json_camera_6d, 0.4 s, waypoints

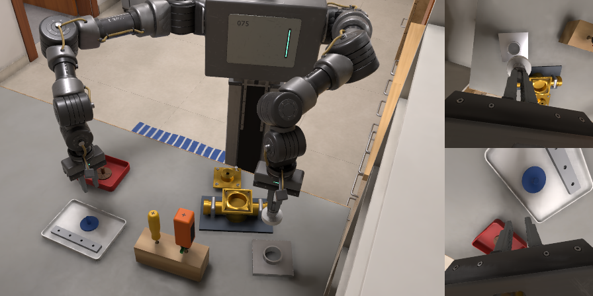R -392 111 1326, -3 72 69, -78 42 -47, 24. L 130 142 1124, -3 73 68, -96 -22 19, 8. Base. Camera 1094, 3 -73 -69
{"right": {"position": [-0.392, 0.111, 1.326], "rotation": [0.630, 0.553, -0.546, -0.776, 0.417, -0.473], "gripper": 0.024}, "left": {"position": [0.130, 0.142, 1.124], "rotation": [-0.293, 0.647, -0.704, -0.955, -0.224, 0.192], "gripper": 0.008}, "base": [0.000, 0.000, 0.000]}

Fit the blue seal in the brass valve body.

{"right": {"position": [-0.394, 0.163, 1.274], "rotation": [0.480, 0.617, -0.624, -0.877, 0.307, -0.370], "gripper": 0.024}, "left": {"position": [0.130, 0.142, 1.124], "rotation": [-0.293, 0.647, -0.704, -0.955, -0.225, 0.192], "gripper": 0.000}, "base": [0.000, 0.000, 0.000]}
